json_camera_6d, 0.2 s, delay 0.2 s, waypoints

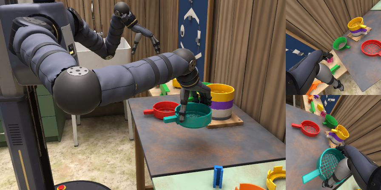R 159 56 857, 3 93 36, 57 -32 76, 96, tips 16 -16 121, 21 112 120, 4 113 122, -13 109 120, -27 103 103. L 12 -208 1252, 3 93 37, -100 4 -2, 96, tips 15 12 123, 21 -106 124, 4 -106 125, -13 -107 122, -28 -104 102. Base. Camera 503, -3 -93 -37
{"right": {"position": [0.159, 0.056, 0.857], "rotation": [-0.824, -0.180, 0.537, 0.566, -0.316, 0.762], "gripper": 0.096, "thumb": [0.016, -0.016, 0.121], "index": [0.021, 0.112, 0.120], "middle": [0.004, 0.113, 0.122], "ring": [-0.013, 0.109, 0.120], "little": [-0.027, 0.103, 0.103]}, "left": {"position": [0.012, -0.208, 1.252], "rotation": [0.030, 0.365, -0.931, -0.999, 0.036, -0.018], "gripper": 0.096, "thumb": [0.015, 0.012, 0.123], "index": [0.021, -0.106, 0.124], "middle": [0.004, -0.106, 0.125], "ring": [-0.013, -0.107, 0.122], "little": [-0.028, -0.104, 0.102]}, "base": [0.000, 0.000, 0.000]}

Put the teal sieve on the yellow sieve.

{"right": {"position": [0.207, -0.017, 0.903], "rotation": [-0.791, -0.199, 0.579, 0.611, -0.303, 0.732], "gripper": 0.096, "thumb": [0.011, -0.002, 0.123], "index": [0.020, 0.100, 0.124], "middle": [0.005, 0.102, 0.124], "ring": [-0.013, 0.104, 0.122], "little": [-0.028, 0.105, 0.102]}, "left": {"position": [0.012, -0.208, 1.252], "rotation": [0.030, 0.365, -0.931, -0.999, 0.036, -0.018], "gripper": 0.096, "thumb": [0.015, 0.012, 0.123], "index": [0.021, -0.106, 0.124], "middle": [0.004, -0.106, 0.125], "ring": [-0.013, -0.107, 0.122], "little": [-0.028, -0.104, 0.102]}, "base": [0.000, 0.000, 0.000]}
